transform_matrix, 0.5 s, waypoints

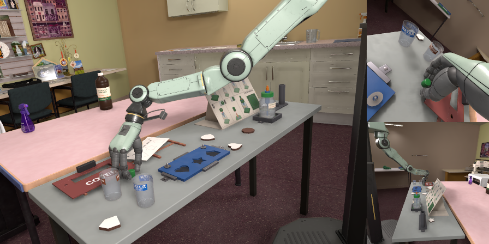R 749 88 20, 0 0 -100, 48 88 0, 34, tips 20 30 149, 31 82 150, 8 83 150, -13 48 79. Base. Camera 480 940 458, 9 -95 -31, -99 -6 -9
matrix: -0.879 0.476 0.001 0.749 0.476 0.879 -0.001 0.088 -0.001 0.000 -1.000 0.020; gripper: 0.034; thumb: 0.020 0.030 0.149; index: 0.031 0.082 0.150; middle: 0.008 0.083 0.150; ring: -0.013 0.048 0.079
base: 0.000 0.000 0.000

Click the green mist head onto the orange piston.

matrix: -0.879 0.476 0.001 0.749 0.476 0.879 0.000 0.088 -0.001 0.000 -1.000 0.021; gripper: 0.023; thumb: 0.020 0.036 0.149; index: 0.031 0.078 0.150; middle: 0.008 0.077 0.150; ring: -0.014 0.048 0.080
